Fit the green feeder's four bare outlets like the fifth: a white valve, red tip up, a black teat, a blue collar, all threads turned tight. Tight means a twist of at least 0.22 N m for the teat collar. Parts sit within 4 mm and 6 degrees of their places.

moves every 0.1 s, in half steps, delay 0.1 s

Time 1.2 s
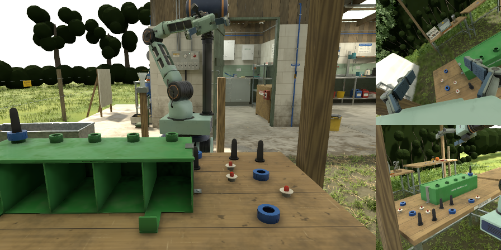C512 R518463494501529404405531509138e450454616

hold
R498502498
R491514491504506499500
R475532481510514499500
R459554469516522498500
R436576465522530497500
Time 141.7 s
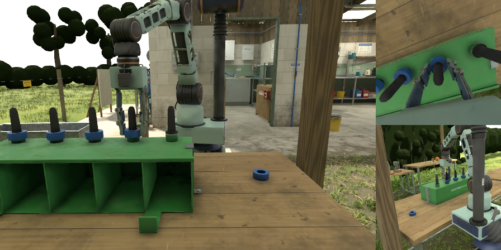C512 R456543430500600501598500479049e490445506

R498504500500620500500
R498504500500622500500
R498504502500618500500
R498504502500620500500
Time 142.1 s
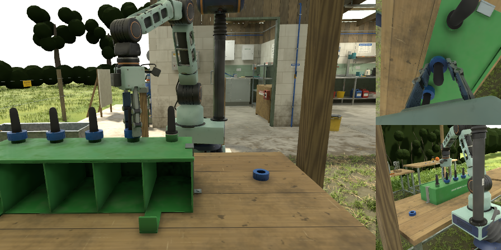C512 R456543430500600500546500411049e493445505

R498504502500622500500
R498504502500620500500e521502489
R498504502500618500500
R500504502500618500500
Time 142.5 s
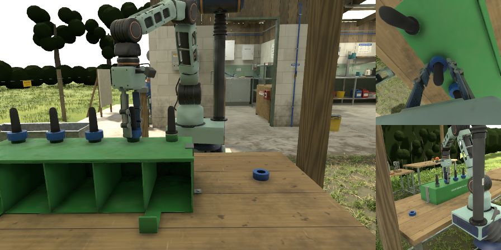C512 R456543430499600500461500408049e496445504

R500504502500622500500
R500504502500620500500
R500506502500618500500
R500506502500618500500
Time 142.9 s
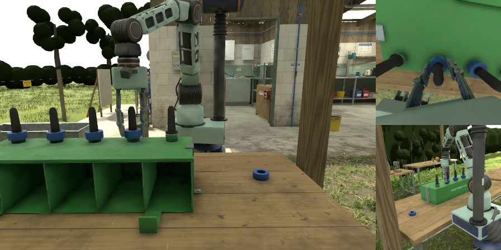C512 R456543430499600500408499462049e500446502

R500506502500612500500
R500504502500572498500
R500504502500528498500
hold
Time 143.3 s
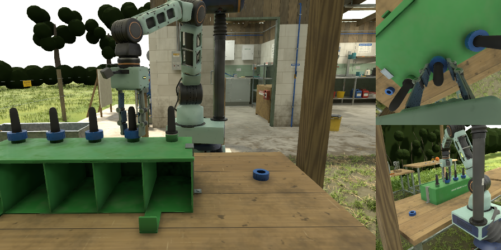C512 R456543430499600500405499533049e503446500

hold
R500504502500500498512
hold
hold
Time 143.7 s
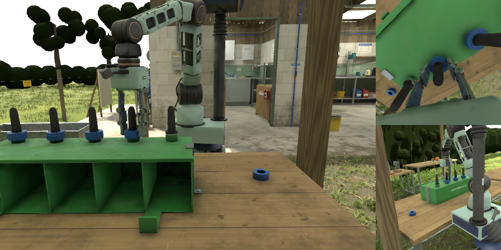C512 R456543430499600500406499535055e503447500

R500500500500500500500
R500500500500492500500
R500500498500452500500
R500498498500408500500
